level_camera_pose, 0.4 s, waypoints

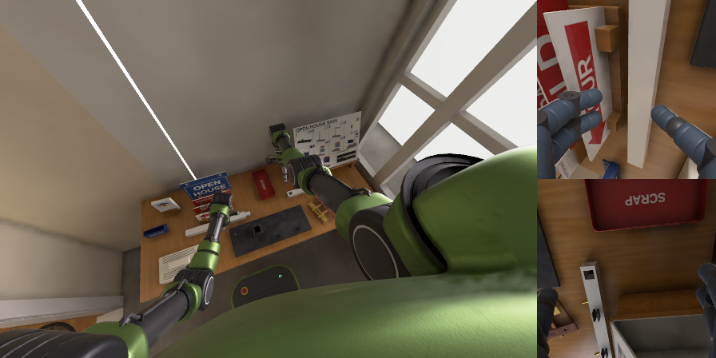R 68 835 578, 0 100 0, -34 0 94, 126, tips 0 -75 146, 12 74 147, -12 74 147. L -263 938 329, -35 90 27, 22 36 -90, 45, tips 0 32 145, 12 -31 147, -12 -31 147. Base. Camera 1723, 0 85 53, 100 0 0
R517709395500600500466500594126t500500500i500500500m500500500 L434734332465590527522536410045t500500500i500500500m500500500 B500500500

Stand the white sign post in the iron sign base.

L431749331465590527522536410046
